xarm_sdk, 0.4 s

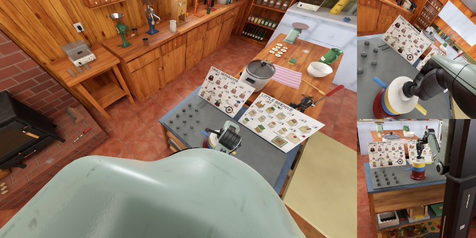R 493 -52 261, 7 -1 -100, 99 -12 7, 1, tips 20 41 148, 22 69 150, 8 54 76, -14 51 68. Base. Camera 89 34 941, 45 26 -85, 50 -87 0
arm.set_servo_cartesian([493.2, -51.7, 261.4, 175.9, -0.1, 82.8])
arm.set_gripper_position(9)
arm.move_thumb(19.9, 41.1, 148.2)
arm.move_index(21.6, 68.9, 149.8)
arm.move_middle(8.2, 53.7, 75.6)
arm.move_ring(-13.6, 51.3, 67.8)
base.move(0.0, 0.0, 0.0)

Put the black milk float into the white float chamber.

arm.set_servo_cartesian([493.4, -51.9, 236.6, 175.9, -0.1, 82.8])
arm.set_gripper_position(0)
arm.move_thumb(21.5, 50.7, 145.4)
arm.move_index(23.0, 59.9, 147.1)
arm.move_middle(8.1, 53.2, 76.3)
arm.move_ring(-13.6, 51.4, 67.7)
